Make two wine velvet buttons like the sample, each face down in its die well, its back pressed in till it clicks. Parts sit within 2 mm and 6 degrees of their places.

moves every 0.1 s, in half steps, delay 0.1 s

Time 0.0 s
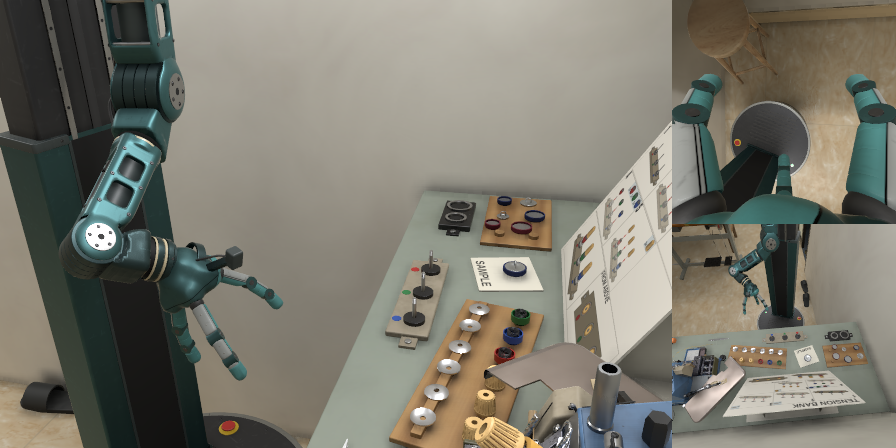C524 R460630442548588497435533432148t500416653i573542653m427542653e432548485

hold
R504490496498504500500t500506500i495497500m505497500
R508474488494510498500t500512500i490494500m510494500
R514452476490516496500t500511500i490494500m510494500
R520432462488522494500t500509500i491495500m509495500
R528418454486524494500t500506500i491495500m509495500
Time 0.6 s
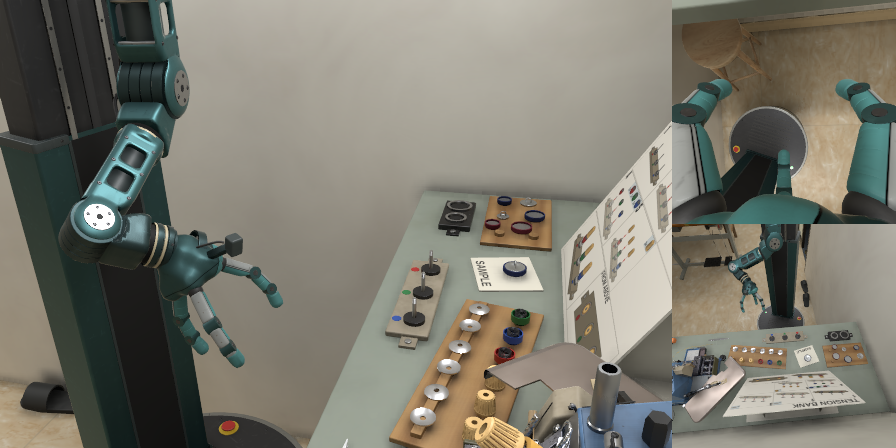C524 R462622438548587489430531436128t500428653i562536653m438536653e433548490

R531414448484526494500t500505500i491495500m509495500
R533412442482528492500t500505500i491495500m509495500
R535414440480530492500t500507500i491495500m509495500
R535418436480532492500t500508500i491495500m509495500
R537422436480532492500t500508500i490494500m510494500
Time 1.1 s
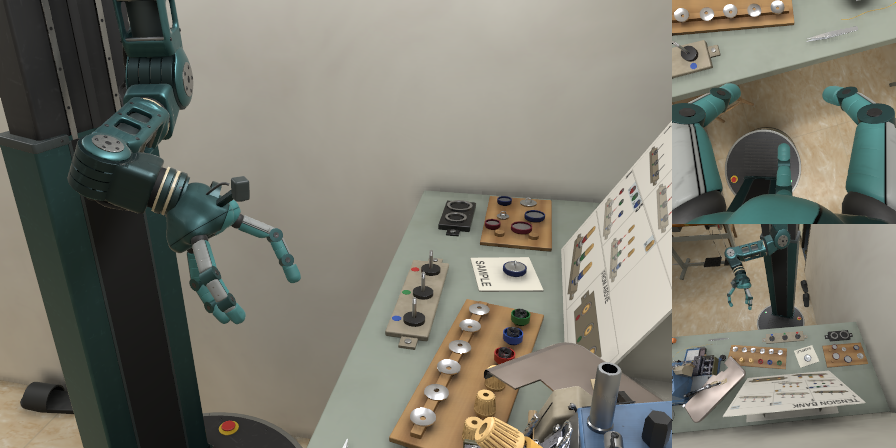C524 R471599422547581464417526451101t500437653i549528653m451528653e433547499

R539424432480530492500t500508500i490494500m510494500
R541428428482530492500t500508500i490494500m510494500
R539432426482528492500t500508500i489494500m511494500
R539440430484524494500t500509500i489494500m511494500
R531454444486520496500t500512500i490494500m510494500
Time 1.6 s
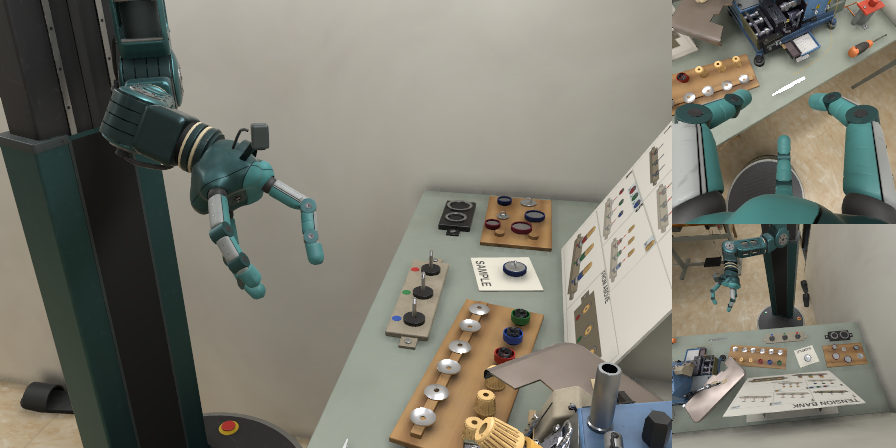C524 R481580403538570440408526471070t500450653i534520653m466520653e430547498

R524466460488518496500t500512500i495497500m505497500
R512482478490512496500t500513500i497498500m503498500
R504492492494506498500t500505499i493496498m507496498
Rt500515495i479488491m521488491
Rt500502499i499499499m501499499
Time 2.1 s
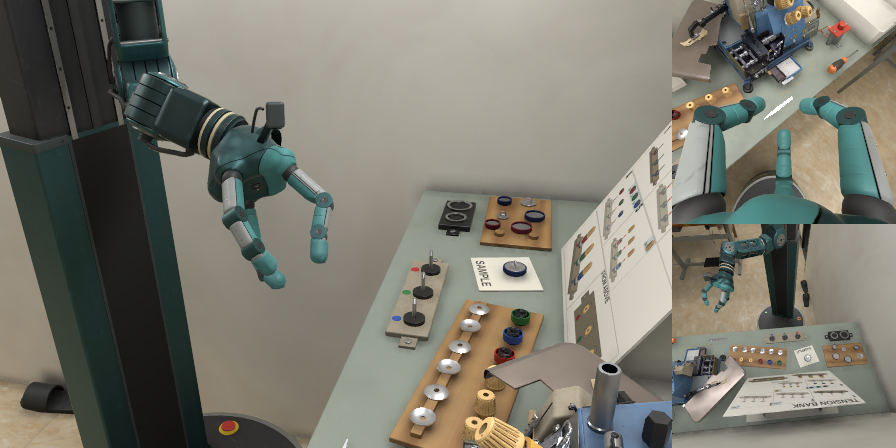C524 R485574395532564430405526480043t500466652i524514652m476514652e429548494

Rt500510498i493496497m507496497
Rt500497502i511507504m489507504
hold
B501500505
Rt500498501 B503500513
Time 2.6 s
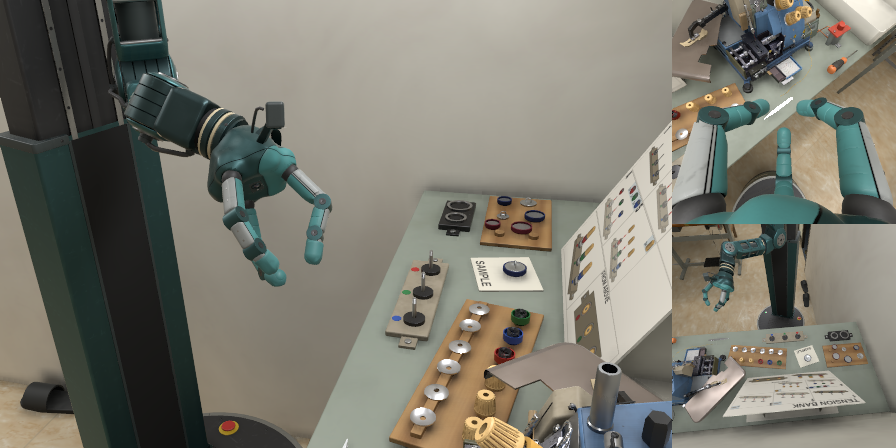C524 R485574395532564430405526480040t500471652i524514652m476514652e429548494

B504500522
R504500500 B506500531
B507500539
B509500547
B510501553
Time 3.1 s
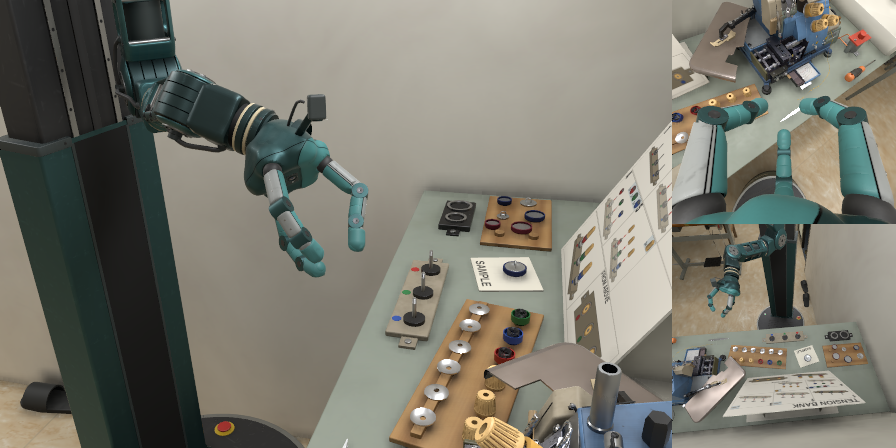C524 R498574401539564434408526470044t500470653i526515652m474515652e431548494

R502500502 B512501560
B513501566
B514501570
B515501575
B516501578
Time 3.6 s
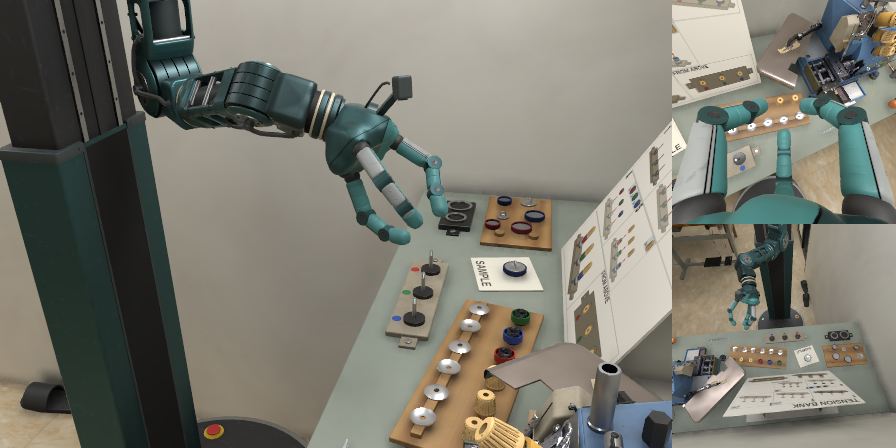C524 R525574420554564445418526450044t500470653i526515652m474515652e437548494

B516501581
B516501584
B516501585
B517501585
B517501584
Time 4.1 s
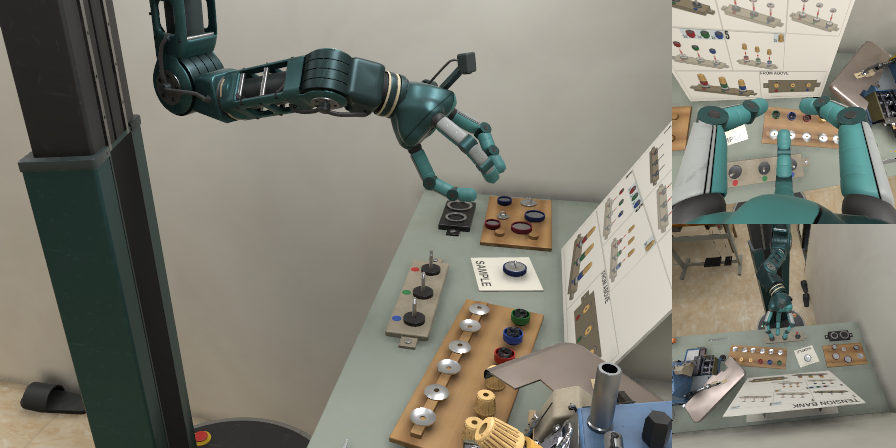C524 R550574453568564464437526427044t500470653i526515652m474515652e445548497

B516501582
B515501580
B515501576
B514501571
B513501565
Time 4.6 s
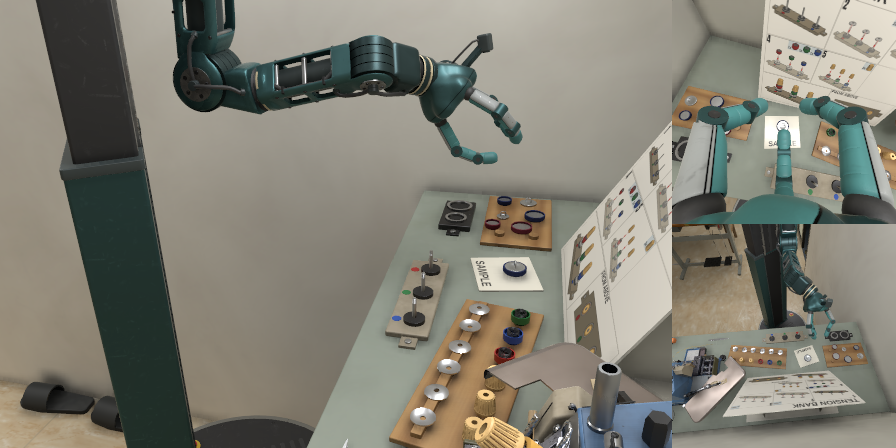C524 R565574490575564485461526412044t500470653i526515652m474515652e451548502

B511501559
B510501554
B509501546
R498500498 B508501538
B506501530
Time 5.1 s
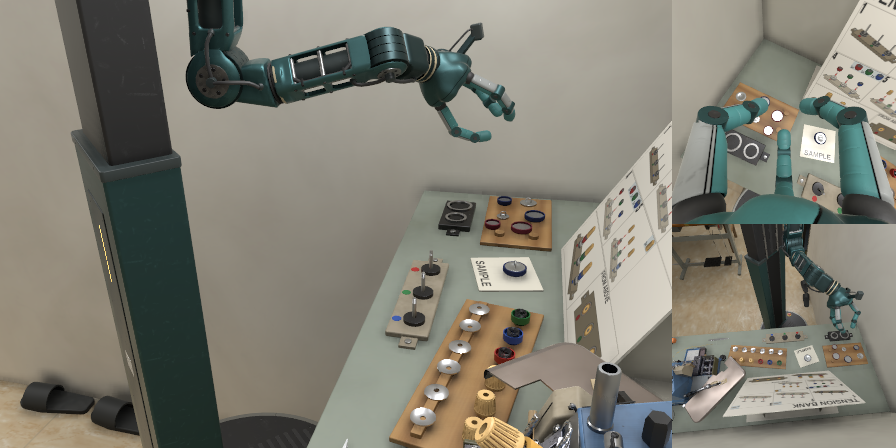C524 R568574518577564501479526406044t500470653i526515652m474515652e455548506

R500500498 B505501522
B503501513
hold
R500500498
hold
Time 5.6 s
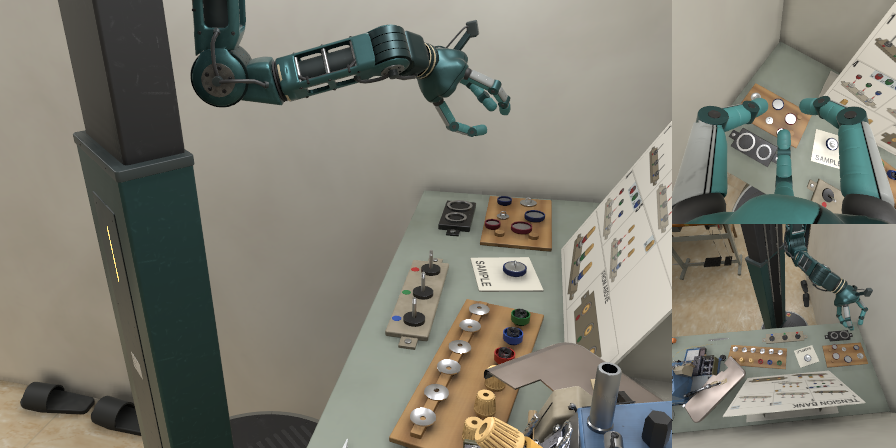C524 R568574525576564505485526405044t500470653i526515652m474515652e456548508

hold
hold
B500500500
R500504500
R500516500e500516500
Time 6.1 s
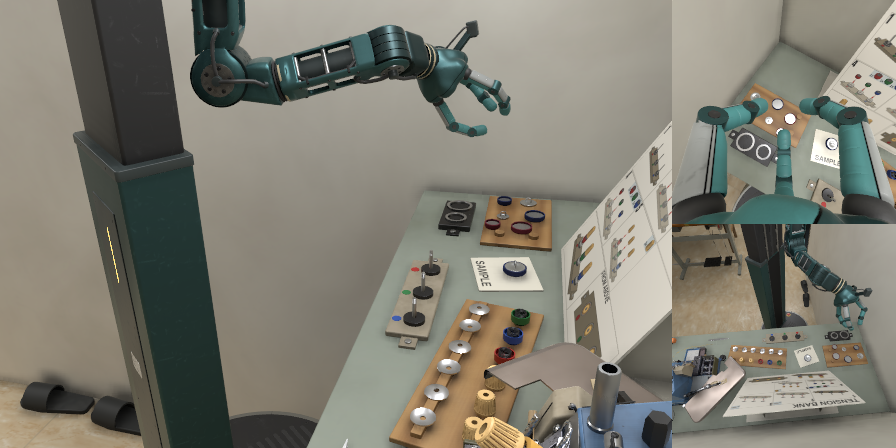C524 R568574525577564505485526405044t500470653i526515652m474515652e456548508

R500532500e500534500
R500546500e500544500
R500552500e498542500
R500552500e498542500
R500544500e500542500
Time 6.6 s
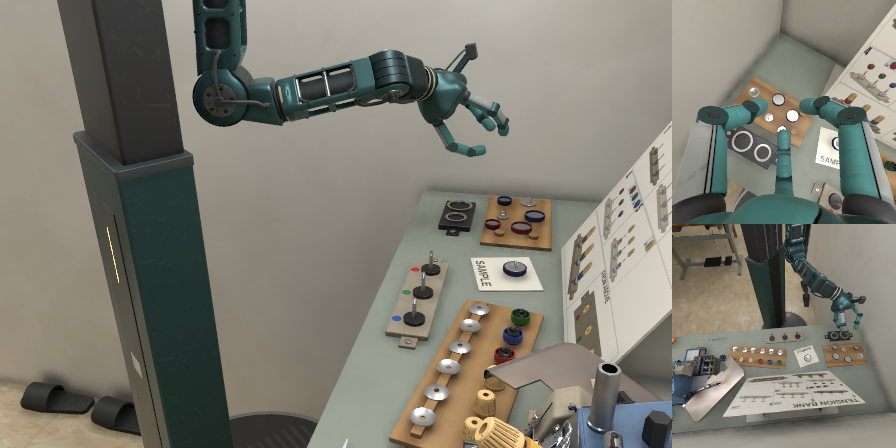C524 R568585525576564505485526405044t500470653i526515652m474515652e456556508

R500540500e500542500
R500538500e500542500
R500540500e500542500
R500538500e500542500
R500532500e500542500
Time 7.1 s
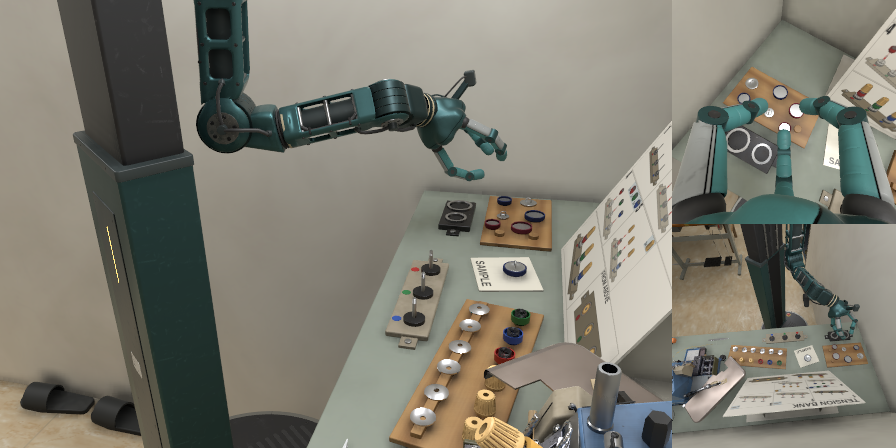C524 R568596525577564505485526405044t500470653i526515652m474515652e456567508

R500516500e502530500
hold
hold
hold
hold
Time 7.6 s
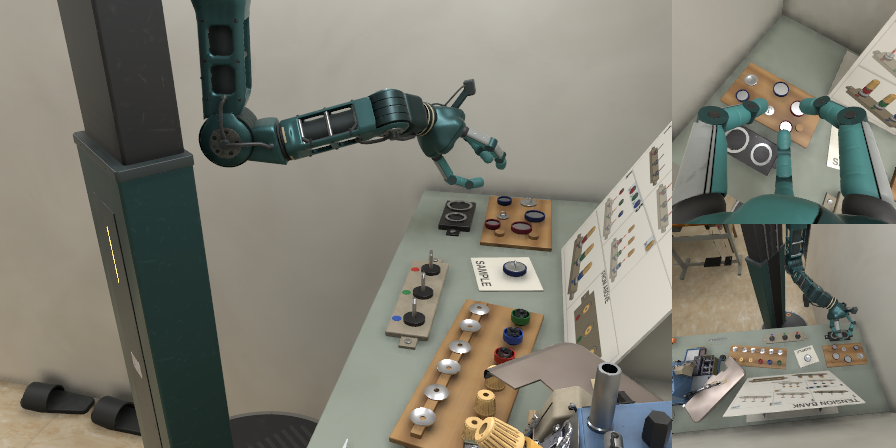C524 R568599525576564505485526405044t500470653i526515652m474515652e456573508

R504502498498496506500
R508504496496494514500
R514506492494492520500
R516508492494490522500
R518510490492488524500
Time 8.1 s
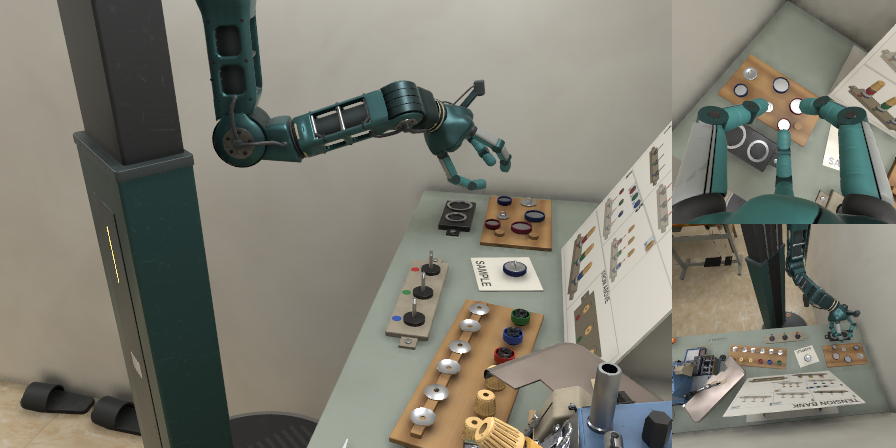C524 R570600524569572507487521403044t500470653i526515652m474515652e462573508

R522512486492486528500
R526512484492486530500
R528514484490486532500
R530516482490484532500
R532518482490484532500
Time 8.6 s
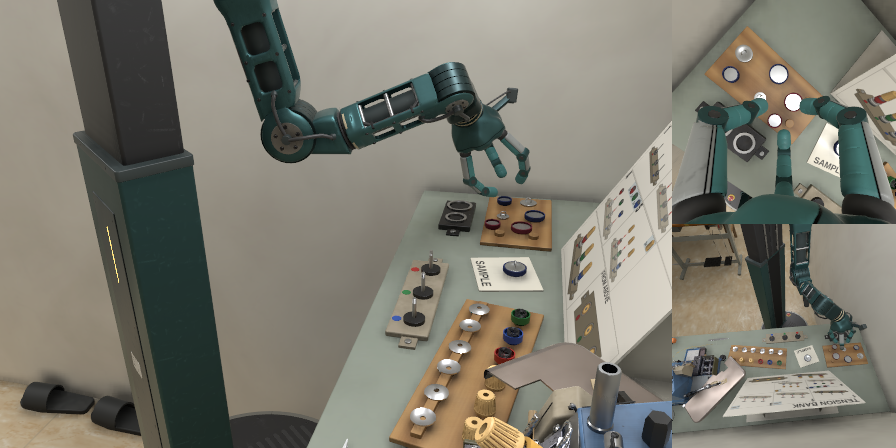C524 R576604520547588508495511401044t500470653i526515652m474515652e482572506

R532522482490486532500
R528526486490486532500
R522526488492486530500
R518526492492486528500
R512524494492488524500
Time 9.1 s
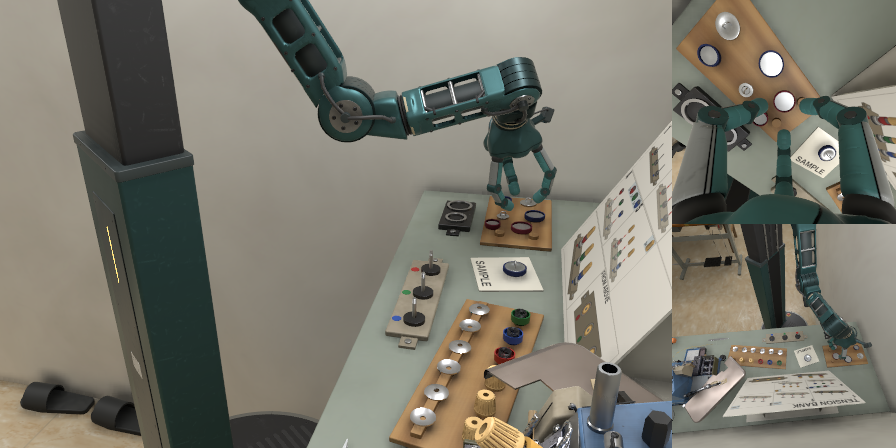C524 R582610516519598505507504400044t500470653i526515652m474515652e505563503

R508522496492488522500
R504520498494490520500
R504516500496492516500
R502514502498496510500
R500510502
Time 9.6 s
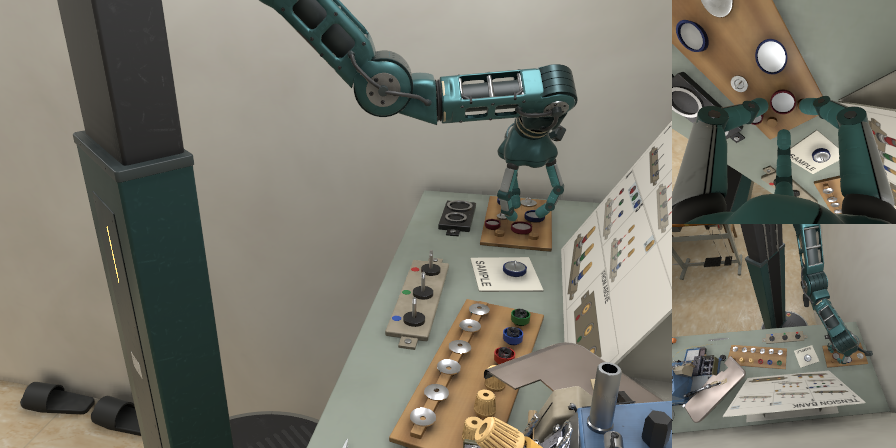C524 R583616515500600501515500401044t500470653i526515652m474515652e520553503

hold
hold
hold
hold
R504510500
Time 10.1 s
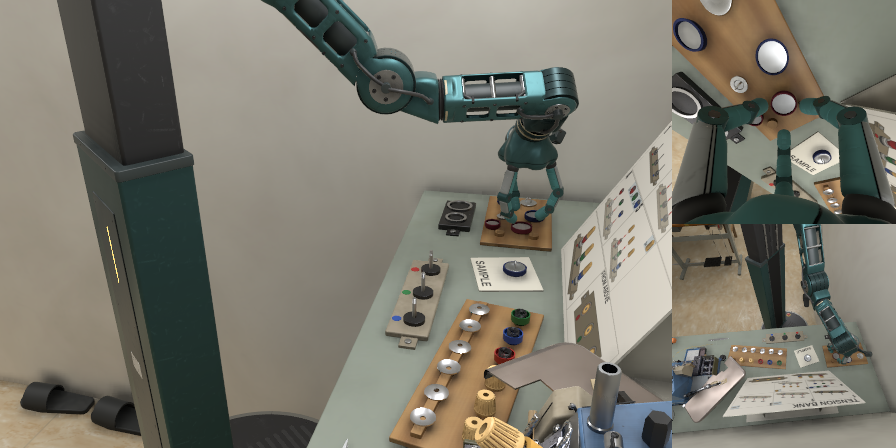C524 R583617515500600501516501401044t500470653i526515652m474515652e521552503

R508520502
R506522502
R502520500
R500512500
hold
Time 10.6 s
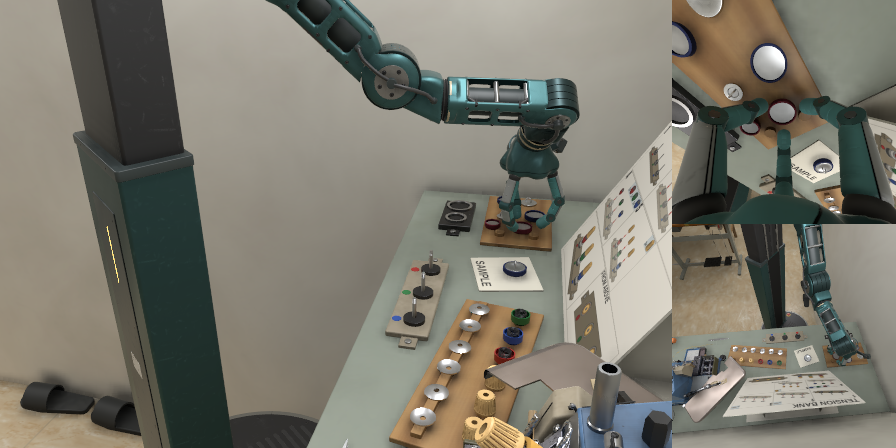C524 R584621515500600501516501401044t500470653i526515652m474515652e523551503

hold
hold
Rt500505500i496498500m504498500
hold
Rt500505500i496498500m504498500
Rt500505500i496498500m504498500
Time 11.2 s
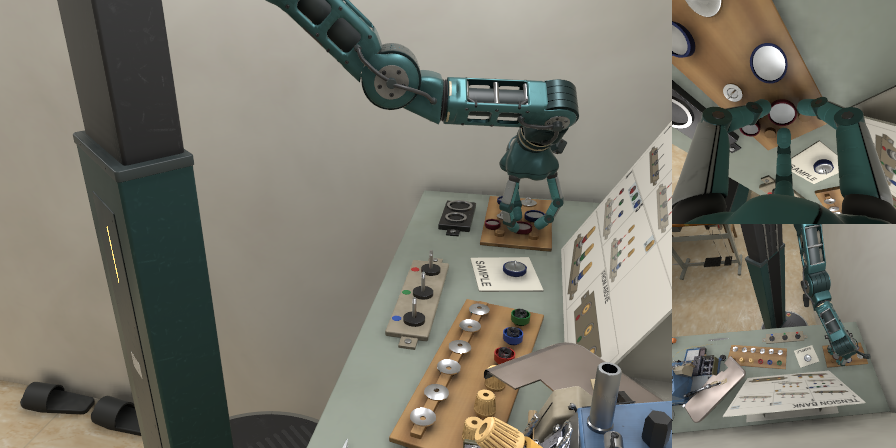C524 R584621515500600501516501401036t500474653i523513652m477513652e523551503

Rt500505500i496498500m504498500
Rt500505500i496498500m504498500
Rt500500499i496498500m499500500
Rt500499500i496498500
Ri496498500
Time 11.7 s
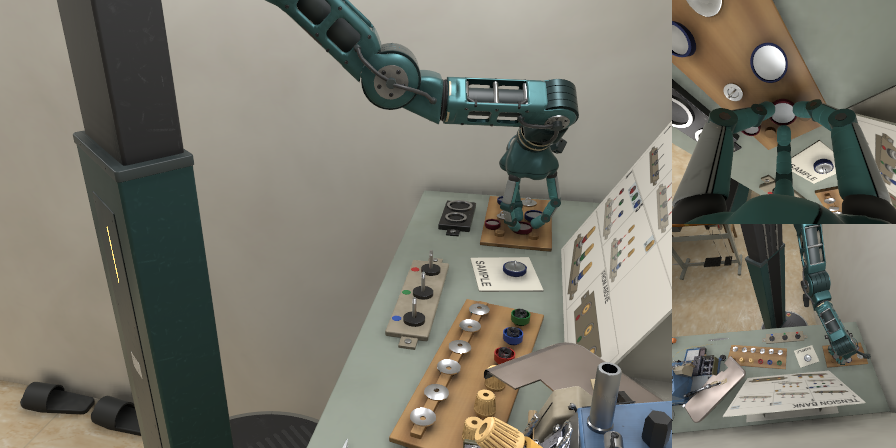C524 R584621515500600501516501401027t500478652i518510652m480512652e523551503

Ri496498500
Ri496497500
Ri495497500
Ri495497500
Ri495497500
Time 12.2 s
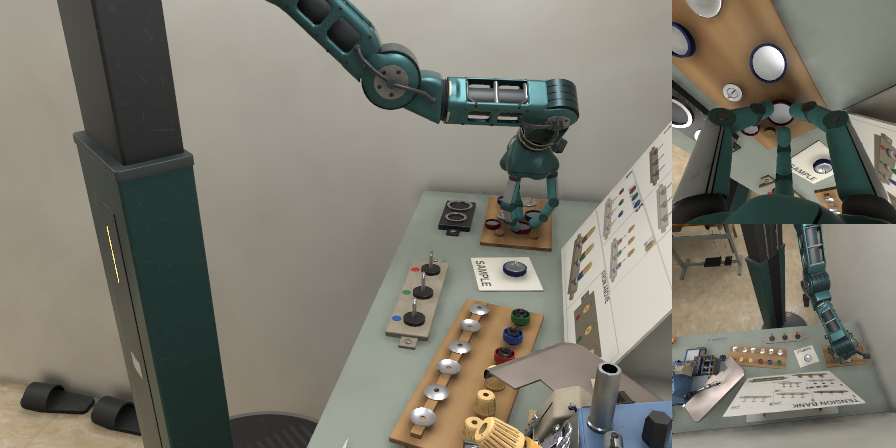C524 R584621515500600501516501401026t500477653i514508653m478512652e523550503

Ri494497499
Ri494496499
Ri494497499
Rt500504499i496498498m503498499
Rt500508497i492495494m509495496
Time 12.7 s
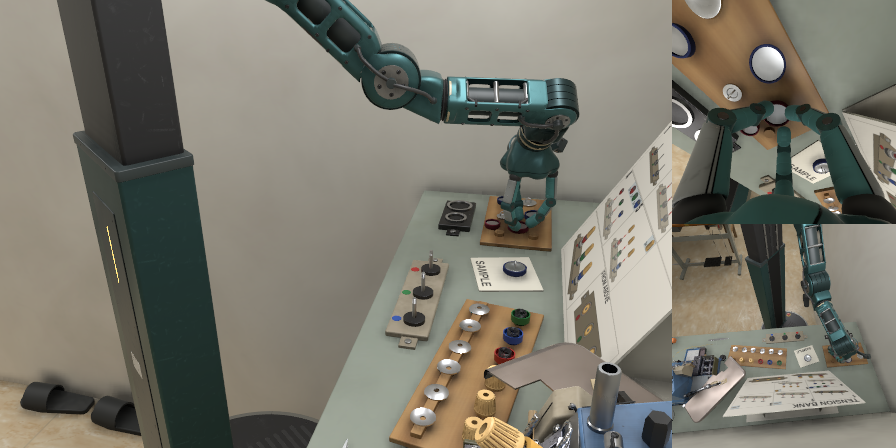C524 R585621515500600501515500401022t500477653i508505653m479512652e523550503

Rt500512495i488493491m513492494
Ri487493491m514492493
hold
Ri496498498
hold
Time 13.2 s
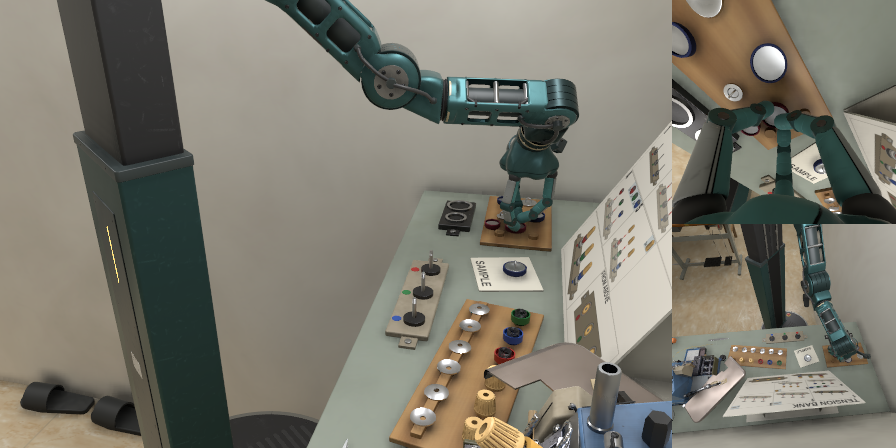C524 R584621515500600501516501401018t500477653i496498644m478512652e523550503

hold
Rt500511495i503502502m513493494
Rt500503497i514508505m506496497
Rt500495499i526515507m498501499
Rt500493500i527515506m495503500
Rt500492501
hold
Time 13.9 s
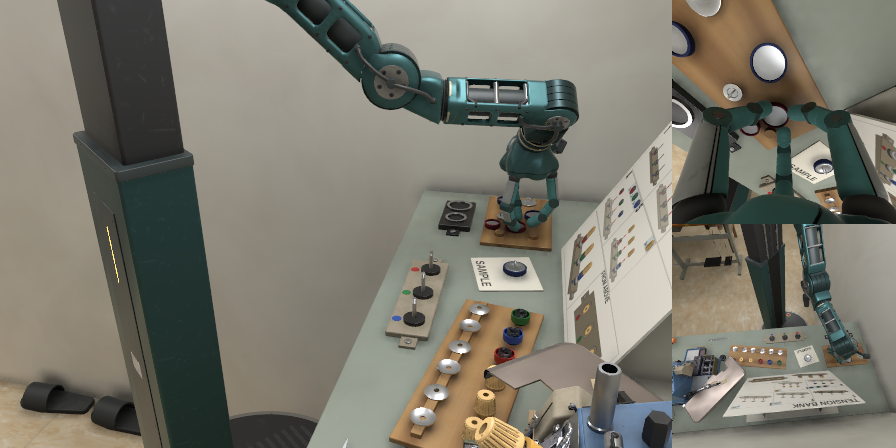C524 R584621515500600501516501401031t500474652i517510651m477513652e523551503

Rt500498500
Rt500501500
R500494500t500501500
R500484500
R496480502
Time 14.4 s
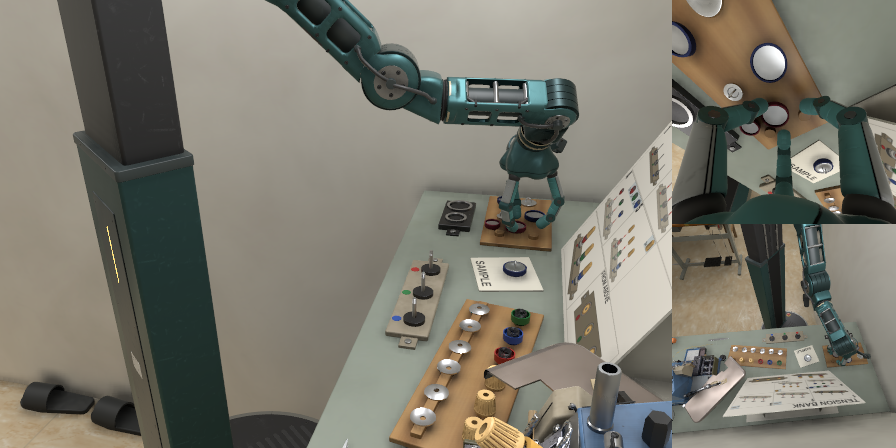C524 R584621515500600501515501401044t500470653i526515652m474515652e522551503

R488482506
R486490506
hold
hold
hold
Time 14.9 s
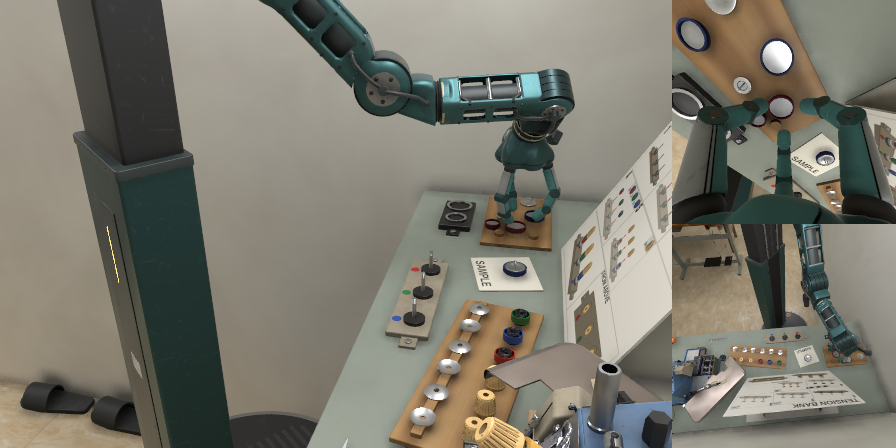C524 R582617516500600501516501401044t500470653i526515652m474515652e520553504

hold
R498504502500488500500
R496508502500478500500
R494512502500472500500
R496514502500472500500
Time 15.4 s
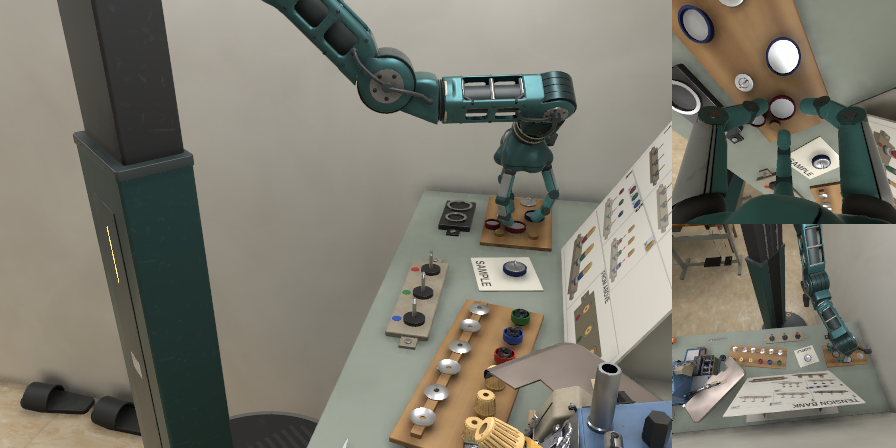C524 R582619517500600501526501403044t500470653i526515652m474515652e521552504

R498514502500480500500
R500512500500490500500
R500510500
R500508500
hold
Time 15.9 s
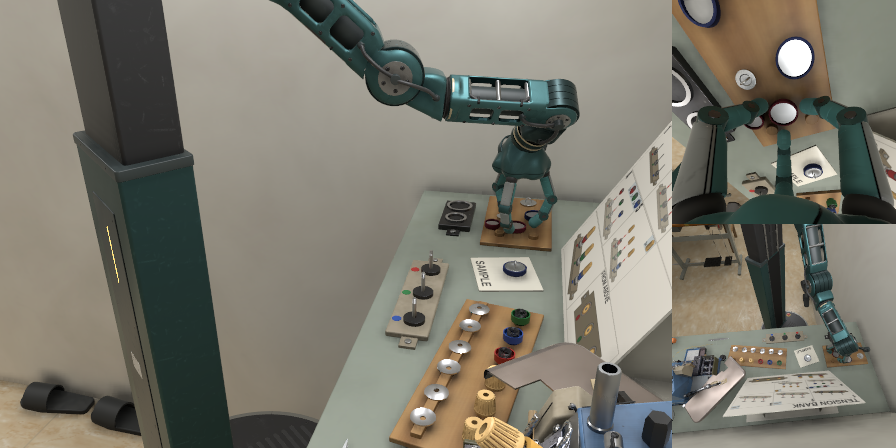C524 R581622517500600501538501407044t500470653i526515652m474515652e524549504

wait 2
Rt500505500i496498500m504498500
hold
Rt500505500i496498500m504498500
Rt500505500i496498500m504498500
Rt500505500i496498500m504498500
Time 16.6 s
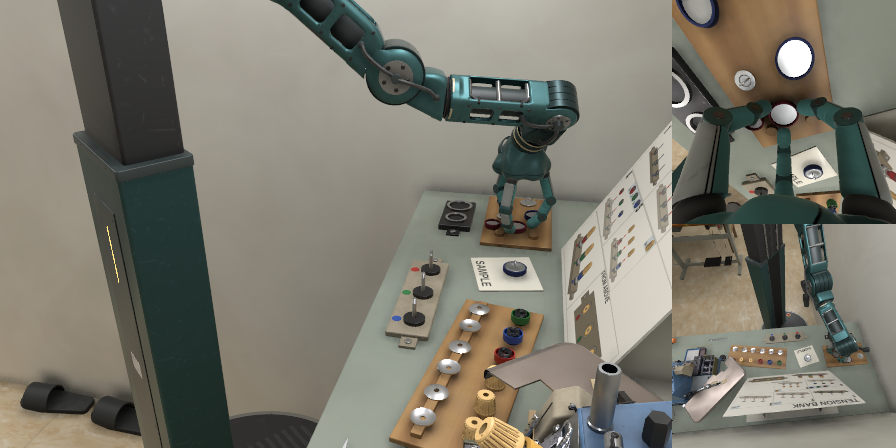C524 R582622517500600501538501407036t500474653i523513652m477513652e524549504

Rt500501500i499500500m501500500
Rt500505498i495497498m506497498
Rt500509496i489494495m511494495
Rt500511495i487493493m514492493
Rt500505498i494497497m507496497
Rt500502500i496498499m505497499
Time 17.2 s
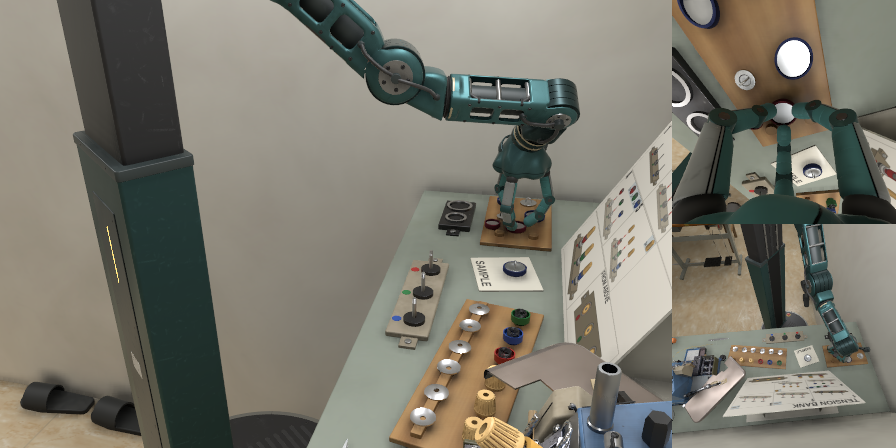C524 R582622517500600501537501407023t500481651i517510650m482511651e524549504

Rt500503499i495497498m506497498
Rt500504499i494496498m507496498
Rt500505498i493496497m508496496
Rt500506498i492495497m509495496
R498504500t500507497i491495495m510494495
R498500500i490494495m511494495
R498494500
R500488500
R500482500500502500500
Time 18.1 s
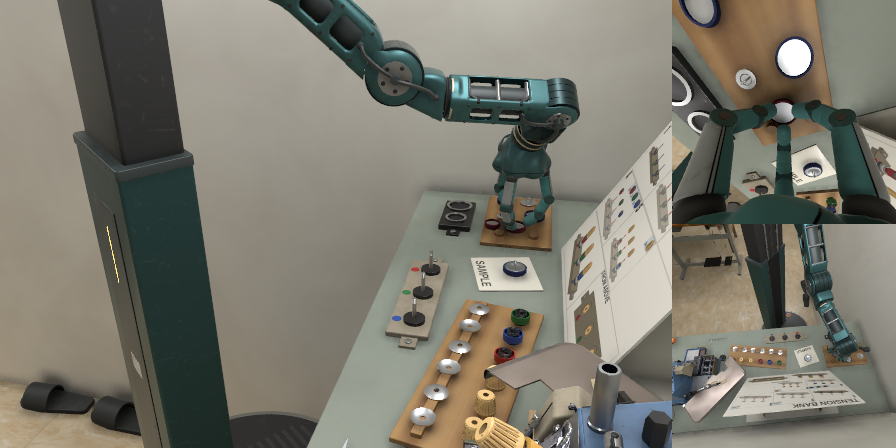C524 R581621517500600501537501407023t500481651i517510651m482510651e524550504

R498478502500508500500
R496476504500514500500
R494476508500518500500
R490478514500522500500
R484480520500524500500
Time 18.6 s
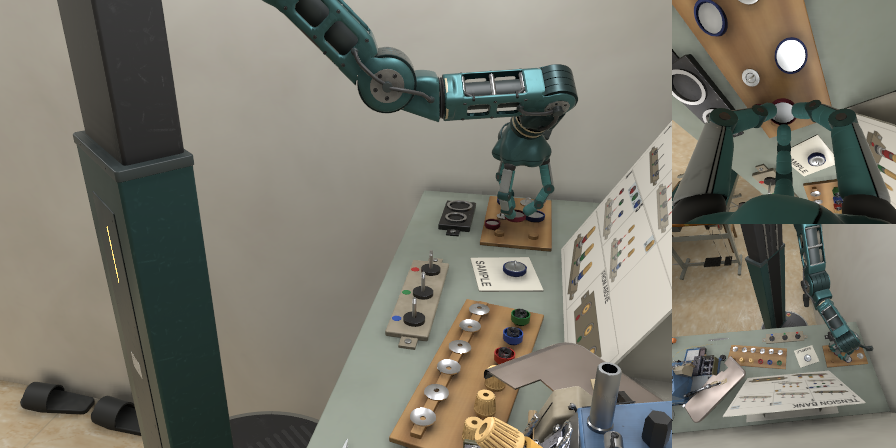C524 R581616517500600501529501404023t500481651i517510651m482510651e520553504

R478486526500526500500
R476494530500530500500
R476498530500532500500
R476500530500532500500
R478500530500534500500
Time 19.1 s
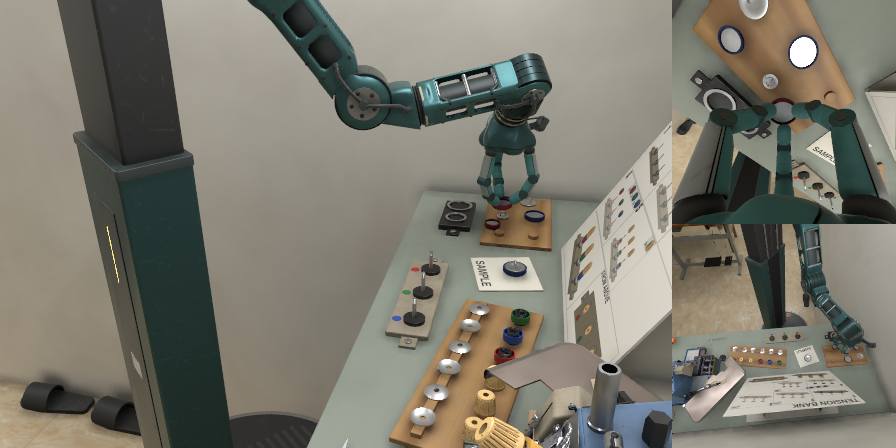C524 R576612524500600500504500400023t500481651i517510651m482510651e510560507

R476500530500536500500
R476500530500536500500
R476500530500536500500
R476500530500536500500
R476502530500536500500
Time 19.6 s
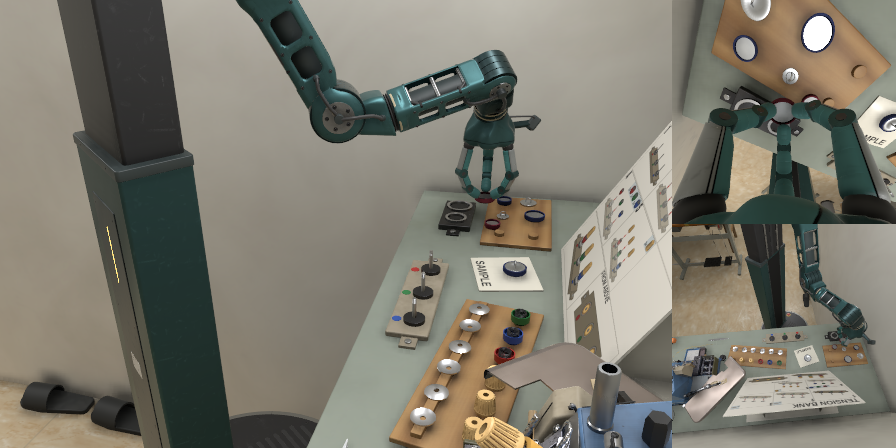C524 R569612532500600500471500404023t500481651i517510651m482510651e499566510

R476502530500534500500
R478500528500532500500
R480502526500532498500
R482504522500530498500
R484508520500528500500
